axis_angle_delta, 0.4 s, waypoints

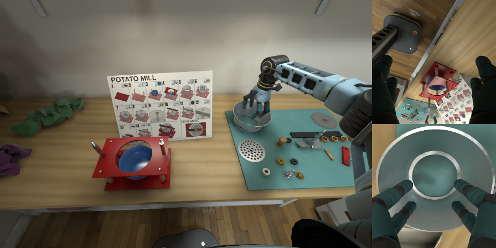R 565 -404 936, 0 0 -100, -99 -13 0, 56, tips 18 -37 131, 19 36 131, -19 36 131, -19 -36 131. L 247 473 1162, 8 -22 -97, 93 36 0, 112, tips 19 66 131, 19 -66 131, -19 -66 131, -19 66 131. Base. Camera 129 -12 1412, 64 -11 -76, -16 -99 0

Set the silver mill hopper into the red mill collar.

right position: 0.1 0.0 -5.6; rotation: 0.38 0.43 0.82 0.5; gripper: 6.0; thumb: 0.0 -0.1 0.0; index: 0.0 0.2 0.0; middle: 0.0 0.2 0.0; ring: 0.0 -0.2 0.0
left position: 0.0 0.0 0.0; rotation: 0.79 -0.61 0.07 0.2
base: 0.0 0.1 0.0
